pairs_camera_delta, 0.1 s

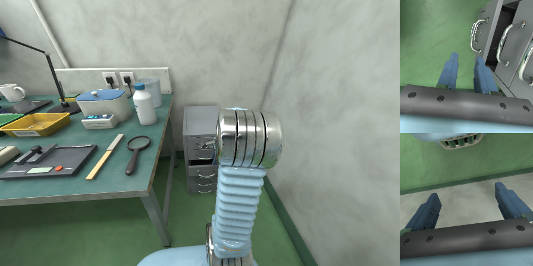R 338 203 96, 0 81 58, -7 -58 81, 94. L 78 141 697, -15 73 67, -7 -69 73, 30. Camera 1082, 0 -81 -58

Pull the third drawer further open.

R: position x=+0 y=+0 z=+0 | L: position x=+0 y=+39 z=+48 rotation rx=+1.9 ry=-0.9 rz=+1.3
